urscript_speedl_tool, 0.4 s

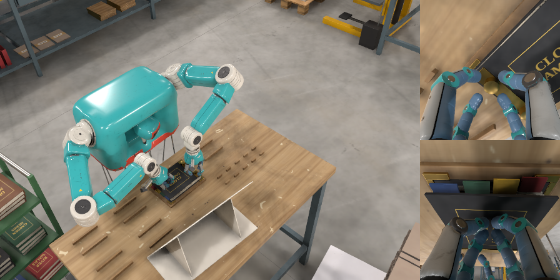R -246 1438 1184, 30 91 28, -6 -28 96, 9, tips 0 -11 123, 12 0 123, 0 11 123, -12 0 123. L -127 1430 1244, 0 100 0, -72 0 -69, 34, tips 0 24 123, 25 0 123, 0 -23 123, -23 0 123. Base. Camera 1494, -3 71 71, 100 4 0

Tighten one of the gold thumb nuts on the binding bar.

speedl(in_tool([0.000, 0.000, 0.000, 0.00, 0.00, 0.00]), a=5) # right
rq_move(222) # right
set_thumb([0.000, -0.003, 0.001]) # right
set_index([-0.003, 0.000, 0.002]) # right
set_middle([0.000, 0.000, 0.000]) # right
set_ring([0.000, 0.000, 0.000]) # right
speedl(in_tool([0.000, -0.001, 0.012, 0.00, 0.00, -0.01]), a=5) # left
rq_move(215) # left
set_thumb([0.000, -0.024, 0.000]) # left
set_index([-0.021, 0.000, 0.001]) # left
set_middle([0.000, 0.014, 0.000]) # left
set_ring([0.018, 0.000, -0.001]) # left
set_base([0.000, 0.000, 0.000])
